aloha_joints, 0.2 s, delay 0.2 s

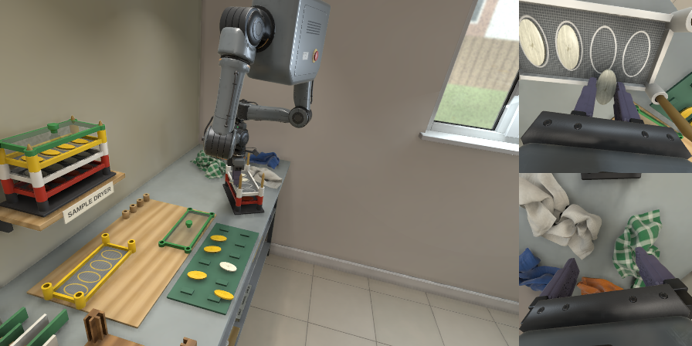R joints -13 2 -7 104 41 -91 1, 340 -260 983, 0 0 -100, 57 82 0, 94. L joints -2 17 -62 97 -35 -79 139, 164 1 924, -1 0 -100, -67 74 0, 31. Torso joints 714. Base. Camera -461 1052 1546, 39 -81 -43, -87 -48 11
[-0.034, 0.297, -1.082, 1.685, -0.606, -1.370, 2.430, 0.33, -0.228, 0.034, -0.126, 1.809, 0.717, -1.580, 0.021, 1.00, 0.714, 0.000, 0.000, 0.000]

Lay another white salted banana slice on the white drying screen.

[0.019, 0.224, -1.245, 1.586, -0.462, -1.356, 2.497, 0.32, -0.229, 0.033, -0.125, 1.809, 0.716, -1.580, 0.021, 1.00, 0.714, 0.000, 0.000, 0.000]
